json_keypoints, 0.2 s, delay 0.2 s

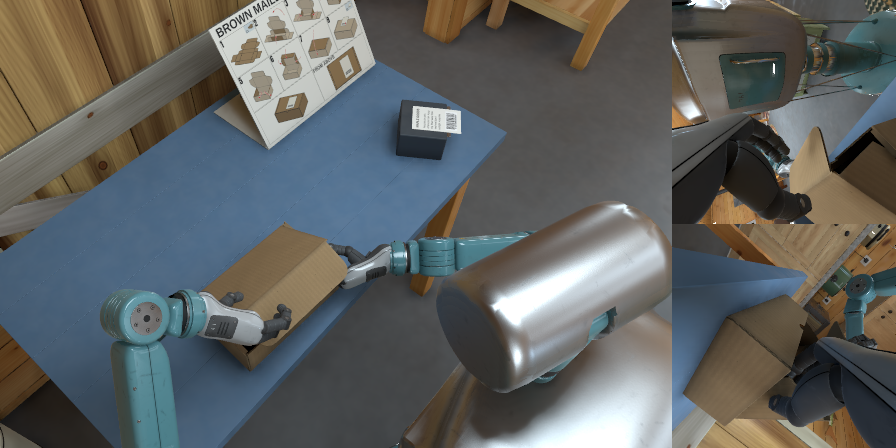R 499 -90 920, 99 13 -6, -13 99 0, 0, tips 15 39 123, 23 51 124, 4 53 124. L 458 96 1017, 30 -68 -66, 94 33 9, 56, tips 15 -11 124, 21 -82 125, 4 -82 126. Base. Camera 119 324 1823, 36 -44 -82, -74 -67 3
{"right": {"points": [380.2, -106.1, 927.1, 500.3, -100.3, 919.9, 497.7, -80.4, 919.9], "thumb": [15.4, 39.1, 122.6], "index": [23.5, 51.0, 124.0], "middle": [3.7, 53.1, 124.4]}, "left": {"points": [421.3, 178.2, 1097.0, 493.2, 108.6, 1020.6, 421.9, 83.8, 1013.7], "thumb": [15.2, -11.2, 124.1], "index": [20.9, -81.9, 125.3], "middle": [3.8, -82.1, 125.6]}, "base": [0.0, 0.0, 0.000]}

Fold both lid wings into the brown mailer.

{"right": {"points": [381.0, -106.2, 926.3, 501.0, -100.3, 918.6, 498.3, -80.5, 918.6], "thumb": [17.8, 55.2, 116.5], "index": [19.8, 37.1, 117.0], "middle": [4.1, 51.5, 123.8]}, "left": {"points": [433.5, 150.4, 1080.4, 499.0, 76.8, 1002.4, 427.0, 55.9, 997.8], "thumb": [15.3, -11.3, 124.1], "index": [20.6, -82.0, 125.5]}, "base": [0.1, 0.0, 0.000]}
